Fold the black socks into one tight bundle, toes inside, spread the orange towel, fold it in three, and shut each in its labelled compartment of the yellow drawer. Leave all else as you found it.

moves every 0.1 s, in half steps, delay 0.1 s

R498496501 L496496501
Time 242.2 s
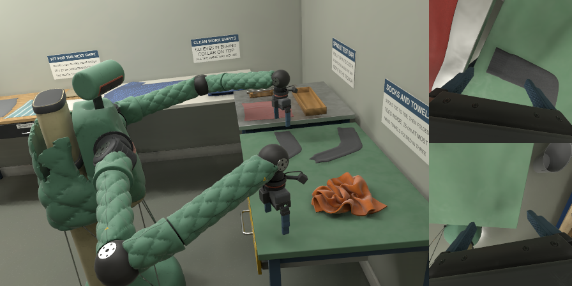C525 R526681480500600500529500404110e415661429 L563681671500600500529500404110e463643748

R498494501
R496488501e509486501 L498490501e508498488
R496480501e507478501 L498480501e509488485
R496470501e509468501 L498470501e508478488
R498464501e510462503 L496464501e508472488
R498456501e510452503 L496458501e508466488
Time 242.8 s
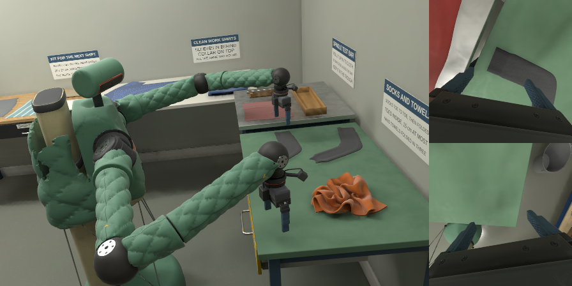C525 R526678479500600500529500404110e415658429 L563677671500600500529500404110e463640748

R498448501e509444501 L498450501e508458488
R496444501e509442501 L498444501e507454486
R497438503e514448503 L498438501e509454485
R496444501e514452503 L496444501e507458486
R498454501e510454503 L498456501e508466488
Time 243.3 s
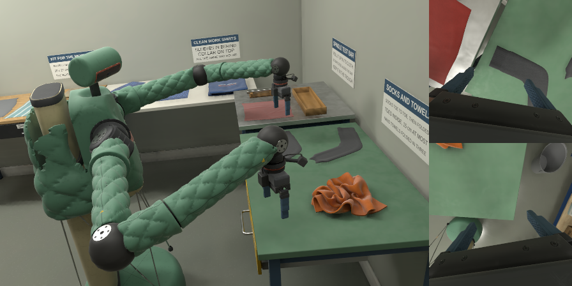C525 R526667479500600500529500404110e415647429 L563666671500600500529500404110e463628748

R498458501e510452503 L498456501e508464488
R499450503e510448503 L496454501e508460488
R496450501e509444501 L496450501e508458488
R496450501e509444501 L496450501e508458488
R496450501e510446503 L498450501e509458485
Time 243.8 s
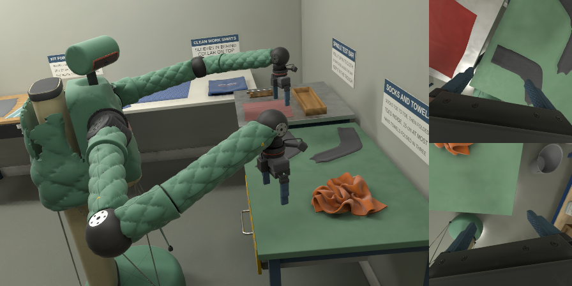C525 R526654479500600500529500404110e416635430 L563653671500600500529500404110e463616748

R498448501e512446502 L498450501e509456485
R498446501e512446502 L498448501e509458485
R496448501e512446502 L496448501e509458485
R497452503e510450503 L496452501e507462486
R497456503e510450503 L496456501e507462486
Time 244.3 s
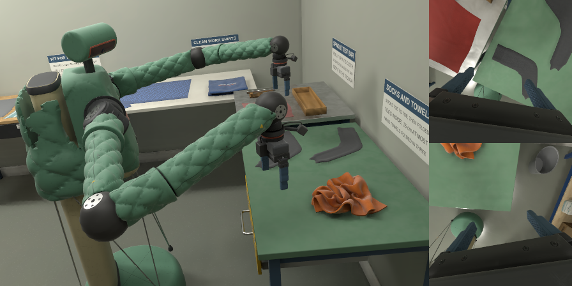C525 R526641479500600500529500404110e416623430 L563641671500600500529500404110e463604748

R498454501e510450503 L496458501e509464485
R496454501e510448503 L496454501e509460485
R496446501e512446502 L496448501e509458485
R496450501e512448502 L496450501e509460485
R496454501e512450502 L496454501e509462485
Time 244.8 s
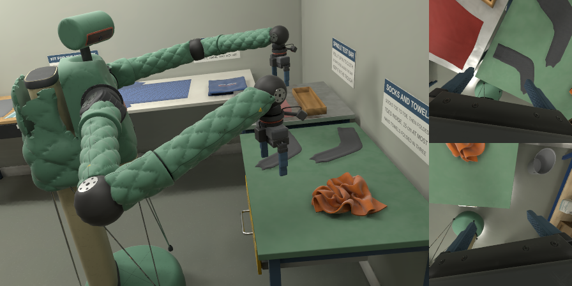C525 R526630480500600500529500404110e415612429 L563629671500600500529500404110e463592748

R498452501e512450502 L498454501e509462485
R498452501e512448502 L498452501e511460485
R498450501e512444502 L496452501e509458485
R496452501e510446503 L496452501e509460485
R494450502e512446502 L496450501e509460485
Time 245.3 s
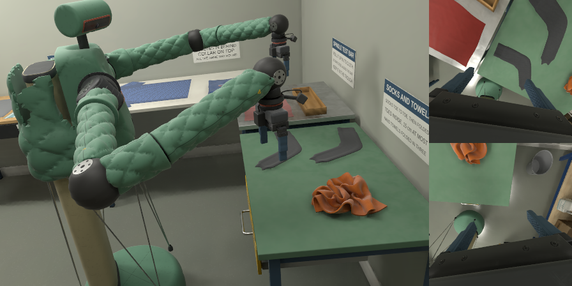C525 R526618479500600500529500404110e415600429 L563618671500600500529500404110e463581748

R497448503e512446502 L496450501e510458483
R497456503e512452502 L496458501e509462485
R496460501e512454502 L497462503e511468485
R498462501e509450501 L498464501e511466485
R496470501e509454501 L498468501e511472485
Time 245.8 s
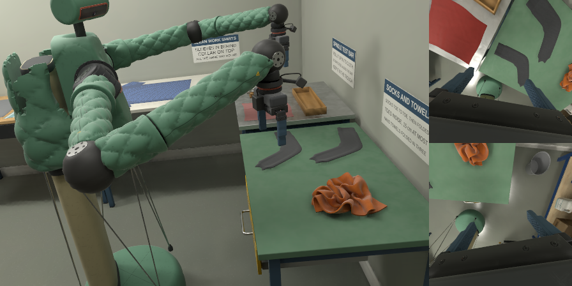C525 R526607480500600500529500404110e415589429 L563607671500600500529500404110e463570748

R496480501e510472503 L496480501e510484483
R496486501e512484502 L496488501
hold
hold
hold
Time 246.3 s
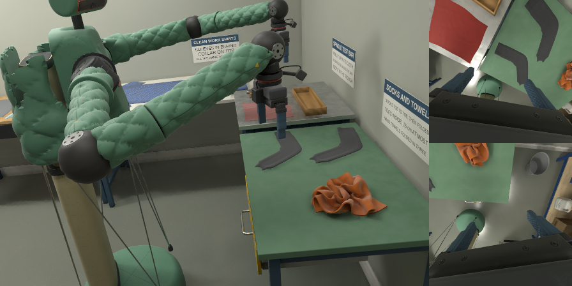C525 R526603479500600500529500404110e415584429 L563603671500600500529500404110e463565748

hold
hold
B504496495
B509490488
R501500497 B515484480
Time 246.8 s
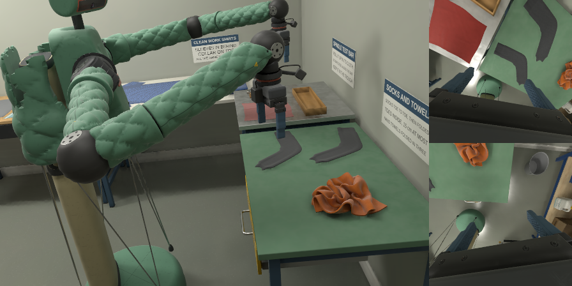C525 R525602478500600500528500404110e415584429 L564602669500600500528500404110e464565747

B521478473
B526473467
B530468461
L496496504 B531466459
B532464457
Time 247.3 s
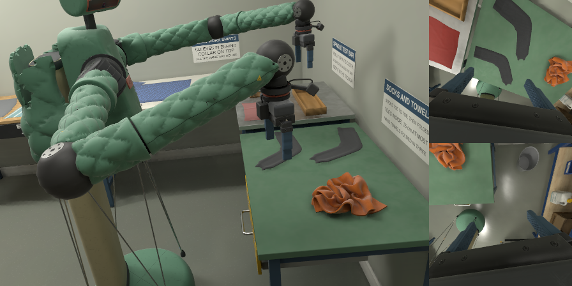C525 R526604448500600500517500402110e410584415 L586603634499600500517500402110e492565725

B532465458
B530467459
B528470463
B524475469
B519480475
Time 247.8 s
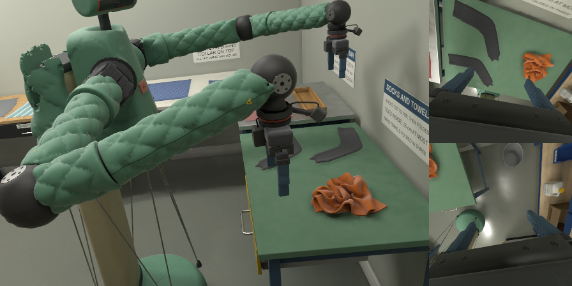C525 R519604413500600500503500400110e399584396 L605603589500600500503500400110e525565693

B512486483
B506493491
hold
hold
hold
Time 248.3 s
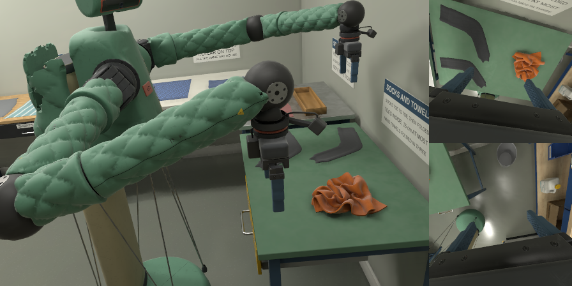C525 R516603404500600500499500400110e395584389 L609603576500600500499500400110e536565680

hold
hold
hold
hold
hold
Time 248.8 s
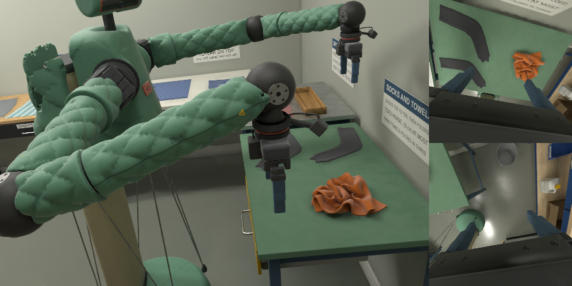C525 R516604403500600500499500400110e395584389 L610603575500600500499500400110e537565678

hold
hold
E505501
E526504
E557509
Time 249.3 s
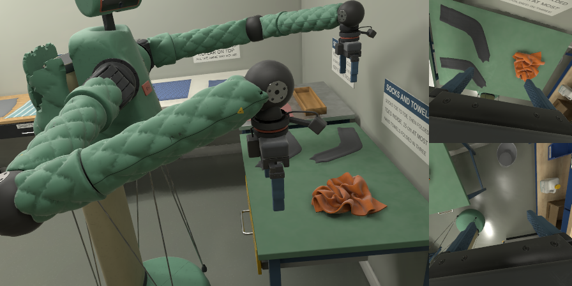C525 R516603404500600500499500400110e395584389 L609603576500600500499500400110e536565679

E592514
E616517
E623518
E611517
E583513
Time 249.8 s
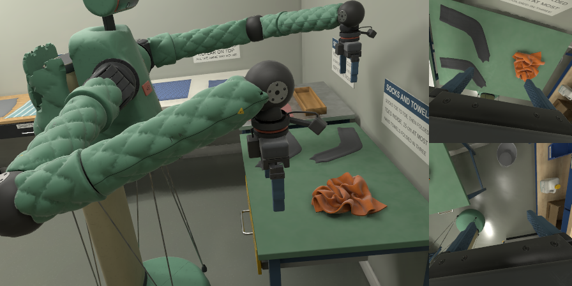C525 R516603404500600500499500400110e395584389 L609603576500600500499500400110e536565679

hold
hold
hold
hold
hold
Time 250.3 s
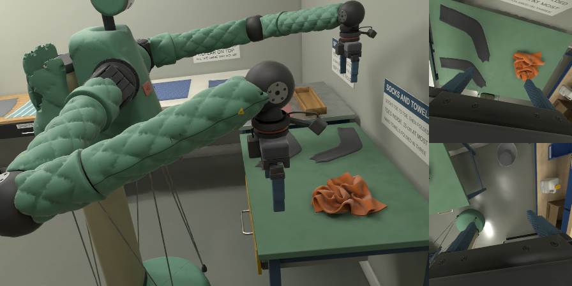C525 R516603403500600500499500400110e395584389 L609603575500600500499500400110e537565679

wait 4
R496498502
R496500504500502500500
R496500504
R496500504500502500500
R496502504500504500500
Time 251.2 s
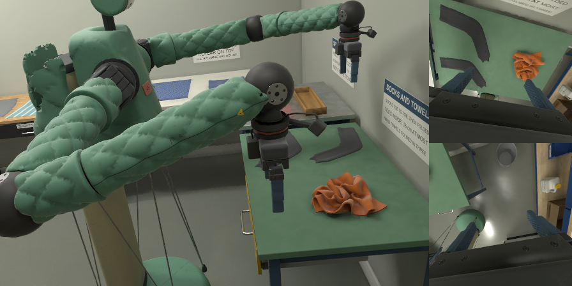C525 R516604404500600500498500400110e395584389 L609603575500600500499500400110e537565679

R496504504
R496506506502504500500e512502498
R496506506502504500500e514508501
R496506506502506500500
R496508506500506500500
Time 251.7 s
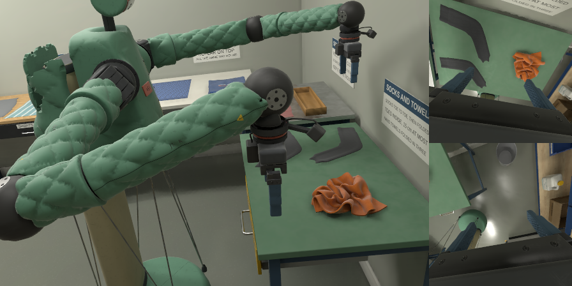C525 R515606404499600501495501400110e394586389 L609603576500600500499500400110e536566679

R492516508500506502500e510504498
R496510510502506500500e510504498
R496512510502508500500e512510500
R496512510502508500500e512508500
R496514512502508500500e512506500
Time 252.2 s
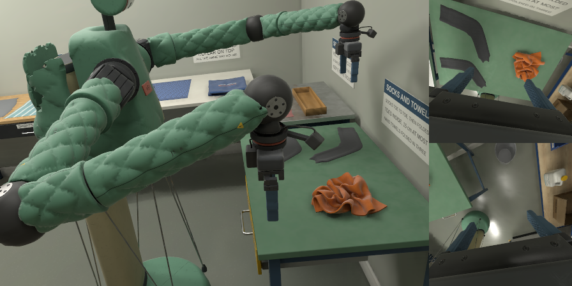C525 R515610406499600502488502401110e394590390 L609603576500600500499500400110e537565679

R495520514502508502500e510504498
R497514514502508500500e510502498
R497518514502508500500e514512501
R499518516502508500500e514512501
R499520518504508500500e514506501
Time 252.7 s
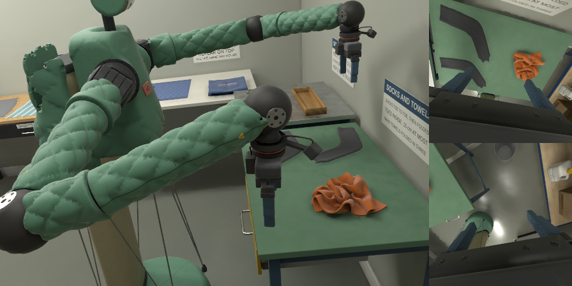C525 R515615409499600504481504402110e394595390 L609603576500600500499500400110e537565679

R499522520504508502500e516512501
R501520522504508502500e518512501
R503520524502510500500e518510501
R503522526502510500500e518510501
R503522528504508500500e518510501
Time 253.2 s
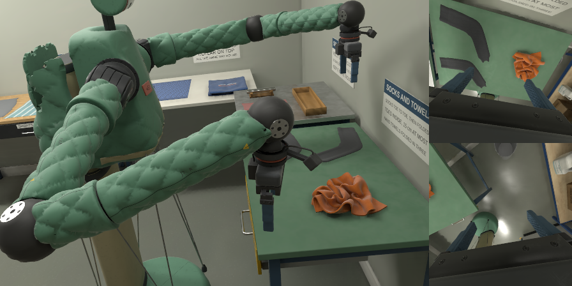C525 R516622413498600507473506404110e396601391 L609603575500600500499500400110e537565679

R505522530504508502500e522512501
R507522532504508502500e526512501
R509520534504508500500e524510501
R510522536504508500500e524510501
R510520538504508502500e532514503
